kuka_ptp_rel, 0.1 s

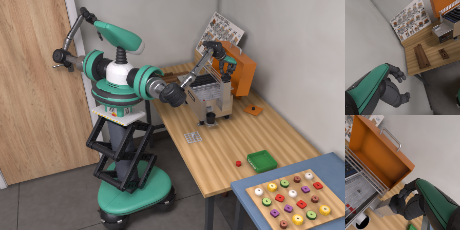R joints 78 126 -39 109 104 -81 18, 308 -550 378, 0 1 -100, 91 -42 -1, 19, tips 15 28 124, 24 60 125, 7 64 126, -10 40 61, -21 40 55. L joints 137 100 -70 121 113 -104 11, 305 367 402, 0 0 -100, -94 34 0, 35, tips 15 -22 124, 24 -72 126, 6 -72 125, -10 -41 66, -22 -39 60. Torso joints 206. Base. Camera -1174 -1253 1265, 66 48 -58, 57 -82 -4

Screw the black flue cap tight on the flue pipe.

R: PTP_REL {A1 -5.02, A2 1.28, A3 3.25, A4 1.43, A5 -3.13, A6 -2.52, A7 12.78}
R: GRIP(3.3)
R: SET_thumb({thumb_x 0.1, thumb_y 1.0, thumb_z 0.0})
R: SET_ring({ring_x 0.1, ring_y 0.0, ring_z -1.3})
L: GRIP(35.4)
